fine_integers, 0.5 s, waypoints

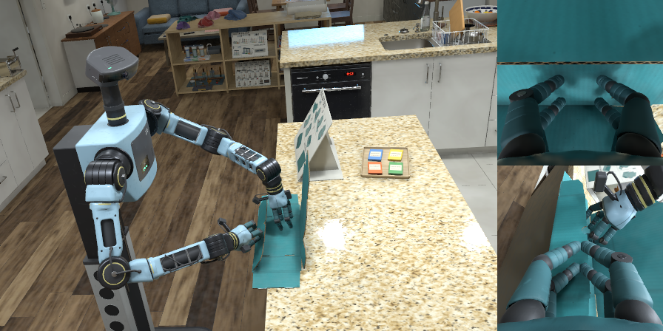R 467 -75 983, 48 80 -37, 61 0 79, 0, tips 18 -5 131, 19 8 131, -19 5 130, -19 -7 130. L 565 56 937, 21 -1 -98, 2 100 0, 43, tips 19 30 131, 19 -29 131, -19 -30 131, -19 30 131. Base. Camera 649 -1441 1969, -12 88 -46, 99 8 -10
46711,-7504,98335,-13473,-22143,-17581,0,1844,-528,13062,1857,767,13050,-1857,547,12982,-1857,-726,13040,56487,5630,93713,241,29316,-64,4322,1873,2996,13121,1857,-2946,13139,-1857,-2971,13088,-1857,3007,13085,0,0,0

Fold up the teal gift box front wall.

49498,-7231,97064,-18148,-20614,-12400,0,1844,-214,12971,1857,398,12900,-1857,346,12876,-1857,-334,12885,56400,5782,92513,164,29354,-3,4641,1888,2970,13215,1857,-3248,13132,-1857,-3008,13093,-1857,3011,13136,-10,-2,-1
